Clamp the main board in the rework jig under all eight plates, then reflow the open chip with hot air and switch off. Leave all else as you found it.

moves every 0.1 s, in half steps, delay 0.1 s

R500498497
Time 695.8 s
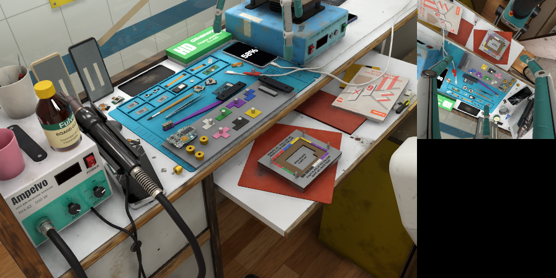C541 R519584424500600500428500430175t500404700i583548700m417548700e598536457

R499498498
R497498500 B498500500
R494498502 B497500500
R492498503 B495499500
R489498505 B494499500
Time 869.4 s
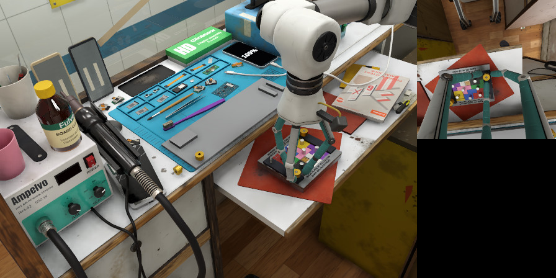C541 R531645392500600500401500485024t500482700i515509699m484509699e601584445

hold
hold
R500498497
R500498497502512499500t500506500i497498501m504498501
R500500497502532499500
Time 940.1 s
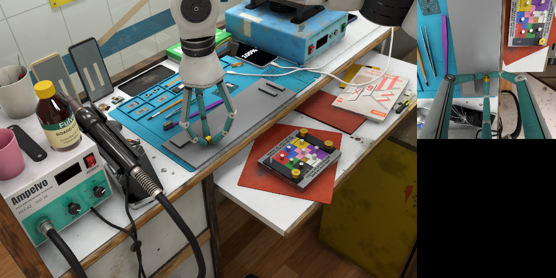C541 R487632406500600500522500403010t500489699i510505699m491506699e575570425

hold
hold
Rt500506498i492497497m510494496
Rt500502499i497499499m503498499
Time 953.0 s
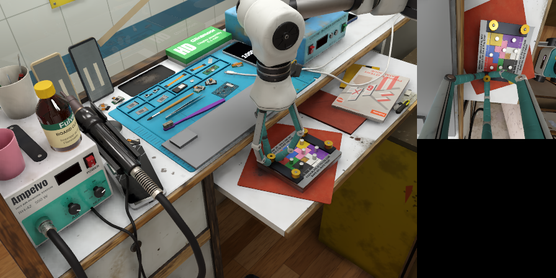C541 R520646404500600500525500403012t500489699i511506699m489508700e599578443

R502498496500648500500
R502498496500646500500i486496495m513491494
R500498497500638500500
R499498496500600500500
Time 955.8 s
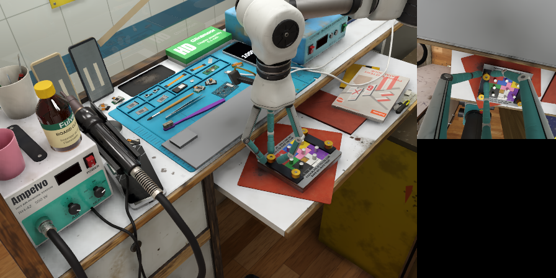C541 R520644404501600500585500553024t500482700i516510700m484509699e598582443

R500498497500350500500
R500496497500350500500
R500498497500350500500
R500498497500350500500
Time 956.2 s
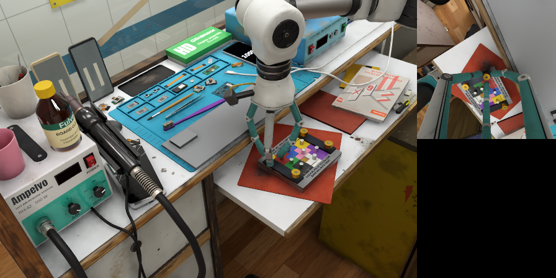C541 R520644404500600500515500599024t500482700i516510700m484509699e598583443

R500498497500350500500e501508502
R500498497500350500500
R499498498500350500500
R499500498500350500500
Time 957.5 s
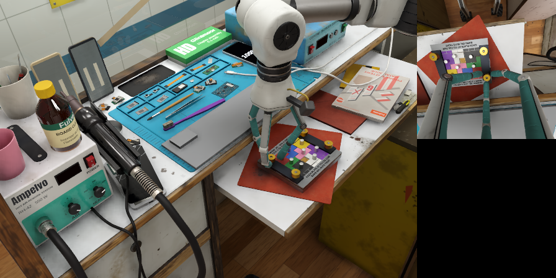C541 R520645404500600501401500487024t500482700i516510700m484509699e598587443

R500498497500532500500m504498500e503498500
R500498497500564500500t500501499i498499499m502499499
R499498498500600500500t500505498i493496497m507495497
R500498497500628500500t500510497i488493496m512493496
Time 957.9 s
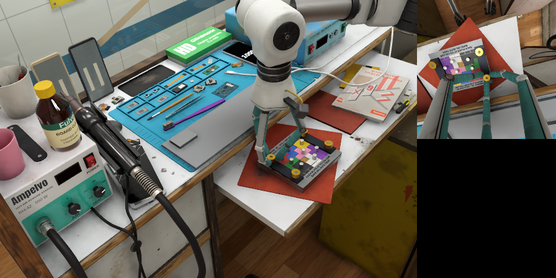C541 R520645404500600501400500509017t500485699i513507699m488508699e598586443

R500498497500644500500t500512497i485492495m514492495e504496502
R500498497500648500500
R499498498500650500500i485495495m512490495
R499498498501650502500t500509497
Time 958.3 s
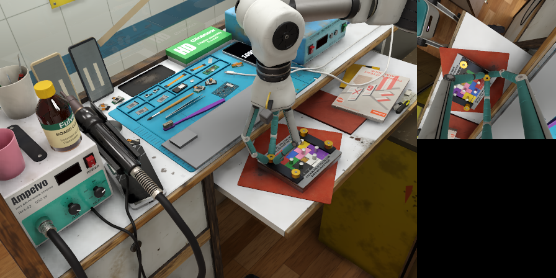C541 R520645403501600500438500578012t500488699i512505699m490508698e598585443

R499498498501650502500
R500498497501650502500e503492500
R502498499500650500500i485496495
R502498499500650500500
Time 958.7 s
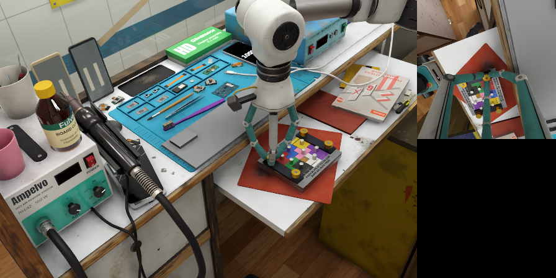C541 R520645404500600500519500598012t500488699i511505699m489507699e598584443

R502498499500650500500
R500498497500652500500
R500498497502652499500e502492499
R500498497502650499500i484497495m512490495
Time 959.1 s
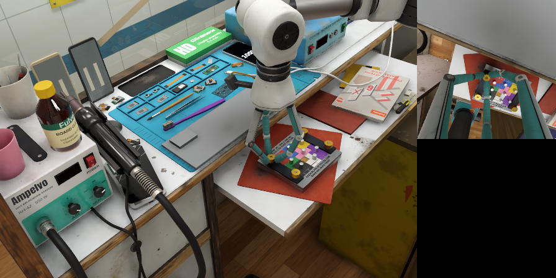C541 R520645404500600500587500549012t500488699i511505699m490507699e598583443

R500498497502650499500
R500498497500650500500
R500498497500650500500
R500498497501650502500e503490500
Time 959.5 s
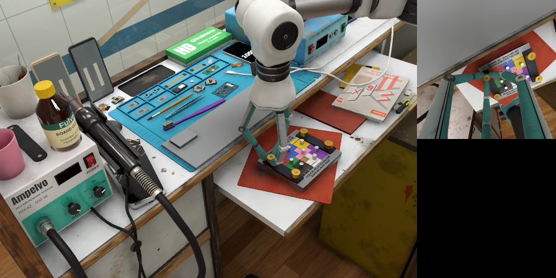C541 R520645404500600500594500466012t500488699i511506699m489506699e599581443

R500498497500650500500
R500498497500650500500
R500498497500650500500
R499498496502650499500e500486497
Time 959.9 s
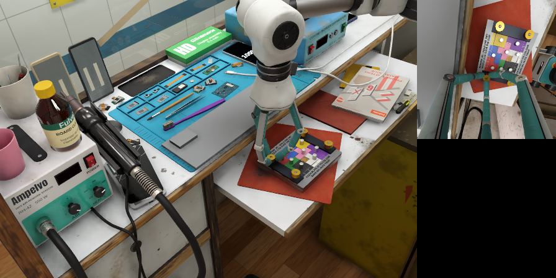C541 R520645404500600500536500407012t500488699i510506699m489506699e599579443

R499498496502650499500
R499498496502650499500
R499498498501650502500i486496495m514491495
R499498498501626502500
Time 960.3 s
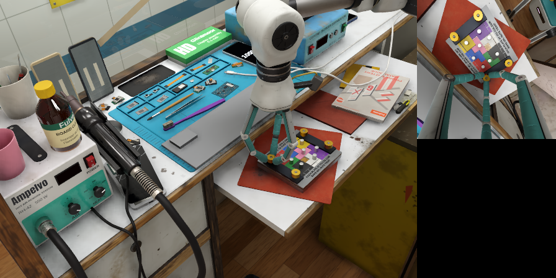C541 R520645404501600500453500412012t500488699i510506699m489506699e599576443

R499498498500580500500
hold
hold
Rm513492495
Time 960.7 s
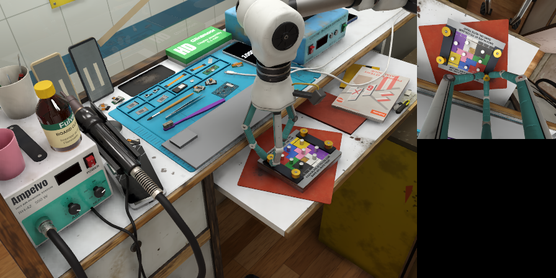C541 R520645404501600500419500442012t500488699i511506699m489506699e599575442

hold
R499498498500496500500t500507498i490497497m509494497
R499496498500478500500t500502499i497499499m503498499
R499494498500452500500t500499500i501500500m499500500
R500494497500416500500t500499500i501501500m499501500
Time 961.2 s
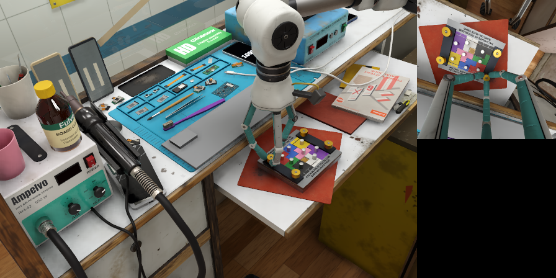C541 R520645404501600500420500440013t500487699i511506699m489507699e599575442

R500494497500384500500t500499500i501501500m498501500e500510503
R500494497500362500500t500498500i501501500m498501500
R500496497500354500500t500498500i502501500m498501500
R500496497500350500500m499501500
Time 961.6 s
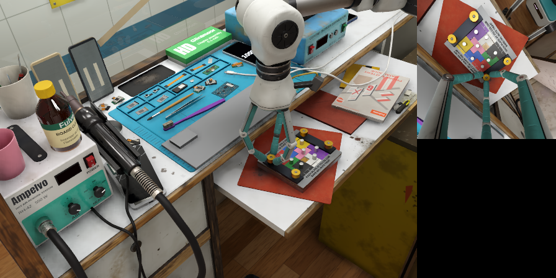C541 R520645404501600500466500406018t500485699i513508699m486508699e599576443

R500498497500350500500t500499500i502501500m499501500
R500498497500350500500t500499500
R500498497500350500500t500499500e498514501
R500498497500350500500t500499500
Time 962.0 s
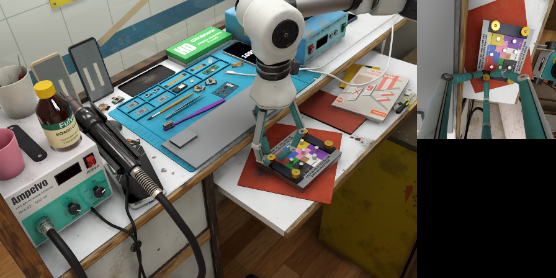C541 R520645404501600500549500413022t500483699i515509699m485509699e599579443

R500498497500350500500
R500498497500350500500
R499498498500350500500
R499498498500350500500e501510502
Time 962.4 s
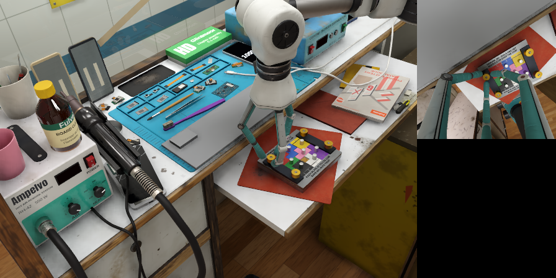C541 R520645404501600500598500480023t500482699i515509699m485509699e598581443

R500498497500350500500
R500498497500350500500
R500498497500350500500
R502498499500350500500
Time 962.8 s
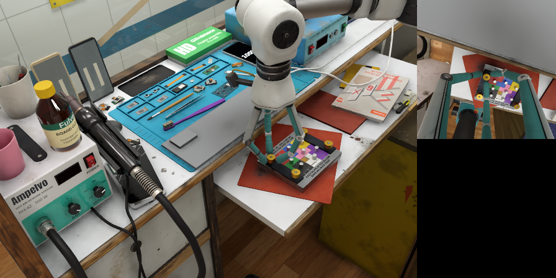C541 R520645404500600500579500562023t500482699i515509699m485509699e598582443

R500498497500350500500
R500498497500350500500
R500498497500350500500e498508501
R499496498500350500500
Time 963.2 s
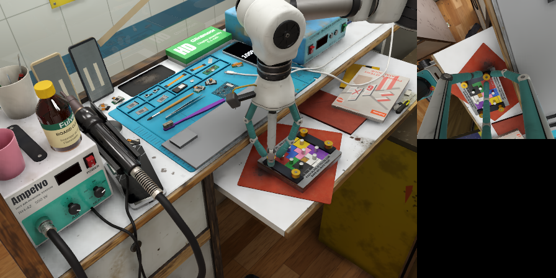C541 R520645404500600500505500600023t500482699i515509699m485509699e598584443

R499496498500350500500
R500498497500350500500
R500500497500350500500
R500502497502350499500
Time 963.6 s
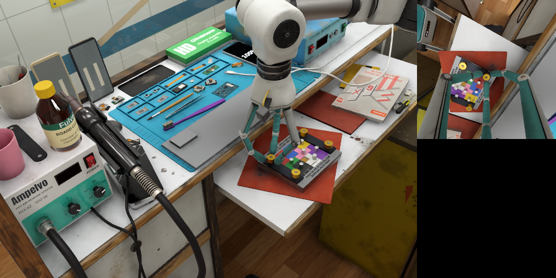C541 R520645404500600500427500569023t500482699i515509699m485509699e598585444

R500502497502358499500e499506498
R500502497502398499500
R500500497500444500500
hold
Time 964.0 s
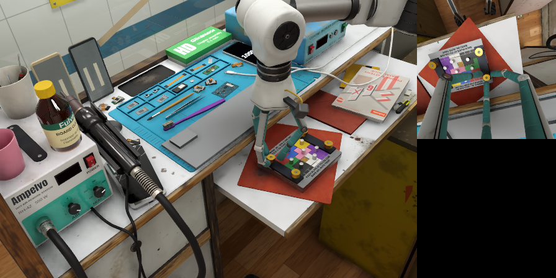C541 R520645404500600500400500503023t500482699i515509699m485509699e598586443

hold
R500498497500498500500
R500496497
hold
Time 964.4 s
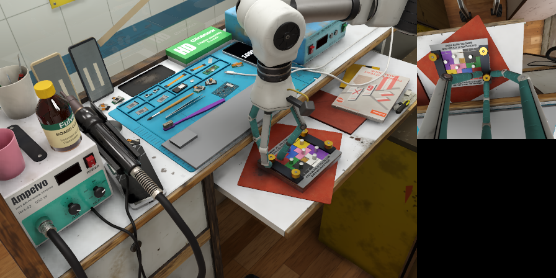C541 R520645404500600500401500487023t500482699i515509699m485509699e598586443

hold
R499498498500522500500t500504500i496497500m504498500
R499498498500548500500
R500500497500586500500t500504500
R500498497500616500500t500503499i495497498m505497498
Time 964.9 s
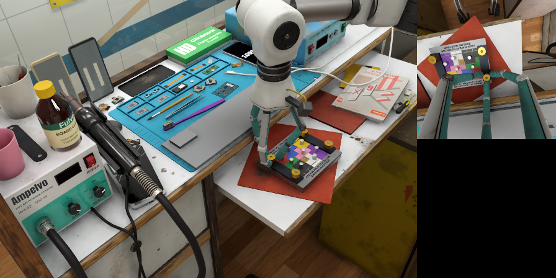C541 R520645404500600500400500497017t500485699i513507700m487507699e598586443

R500498497500638500500t500508497i489495496m510494496
R499498498502646499500t500509497i486494495m513492495e500494500
R500498497502650499500t500509497i485495495m512491495
R500496497500650500500t500509497m513491495
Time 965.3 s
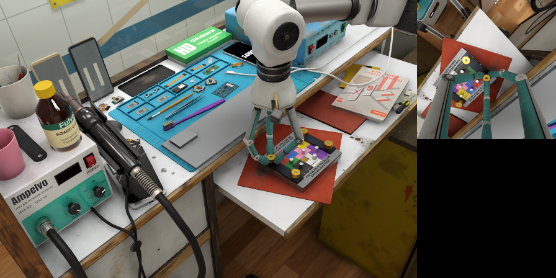C541 R520646404500600500423500563013t500487698i512505699m490507699e598586443

R502496499500650500500
R502496499501650502500m513490494
R500498497500650500500i485496494e503492500
R500498497500650500500
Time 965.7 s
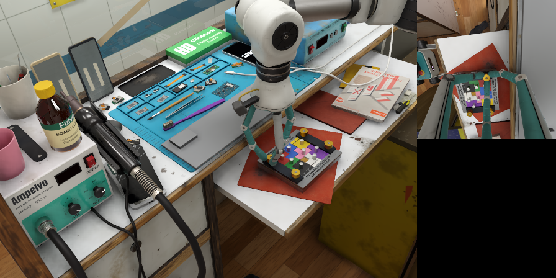C541 R520646404500600500498500600012t500488698i512504699m490507699e598585443

R500496497500650500500
R500496497502650499500i485497495
R500496497502650499500
R500496497502650499500
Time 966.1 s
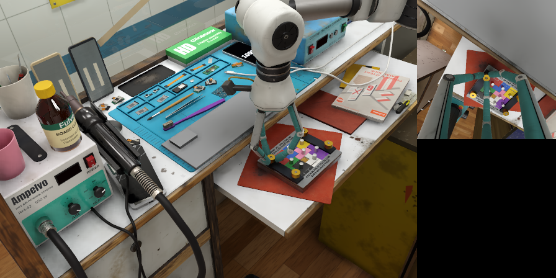C541 R520646404500600500574500567012t500488698i511505699m489507699e598583443

R500496497501650502500
R500496497501652502500e503490500
R500496497501652502500
R500496497500650500500
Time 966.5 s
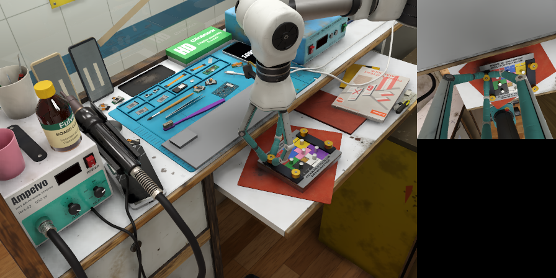C541 R520646404500600500599500487012t500488698i511505699m489507699e599582443

R500496497500650500500
R500496497500650500500t500507498i487499496m511491495
R500496497502650499500t500508497i485498495m512490494e500486497
R500496497502650499500i485497495m513490494
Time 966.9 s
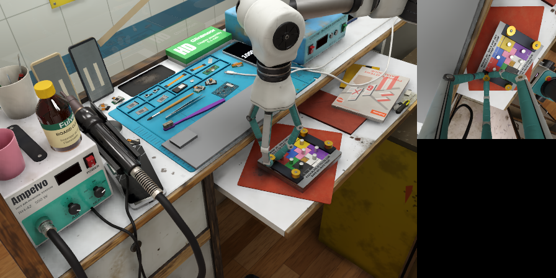C541 R520646404500600500555500416012t500488698i511506699m489507699e599580443

R498496497500650500500m514491494
R498496497500650500500i486495495m515491494
R499496498500650500500
R499496498500644500500
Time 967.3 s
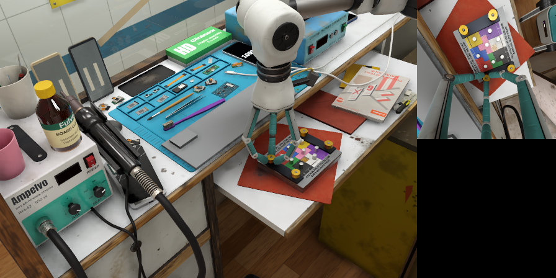C541 R520646404500600500472500404012t500488698i510507699m488506699e599577443

R499496498501604502500e502490499
hold
hold
R499496498500506500500
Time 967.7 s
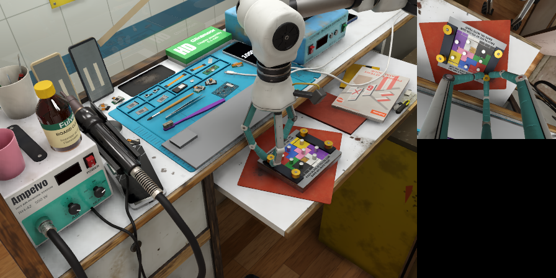C541 R520646404500600500420500440012t500488698i511506699m489506699e599575443

hold
hold
hold
R499494498500478500500t500504499i492498498m507496498
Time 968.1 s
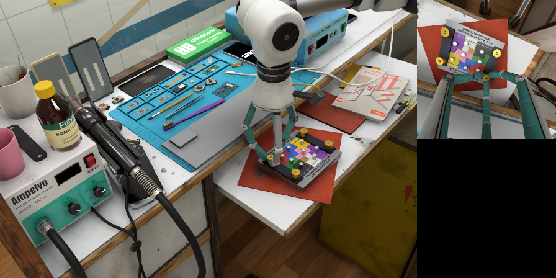C541 R520646404500600500418500443012t500488698i511506699m489506699e599575443

R499494498500452500500t500501500i500500501m501500500
R499492498500412500500t500499500i501500500m499500500
R499492498500380500500t500499499i501501499m499501499
R500494497500360500500t500498500i501501499m498501500
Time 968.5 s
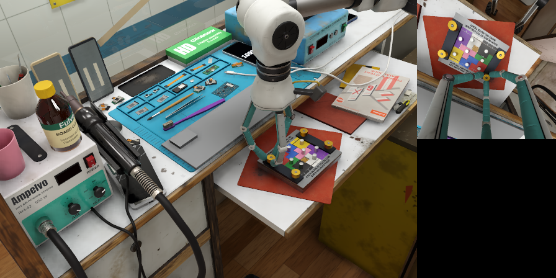C541 R520645404500600500433500426015t500486699i512507700m488506699e599576443

R500498497500354500500m499501500
R502498499500352500500t500499500i501500500e498512501
R502498499500350500500t500501500
R500498497500350500500t500499500i502501500m498501500
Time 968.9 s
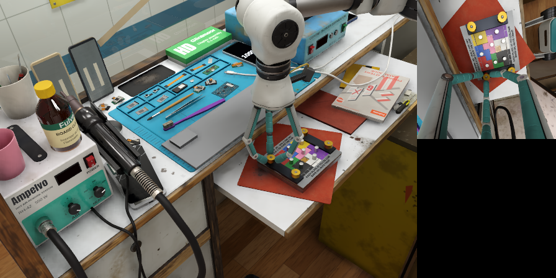C541 R520645404500600500508499400019t500484699i513508699m486507699e599578443

R500498497500350500500
R500498497500350500500t500498500
R500496497501350502500t500498501
R500496497500348500500t500499501m500501500
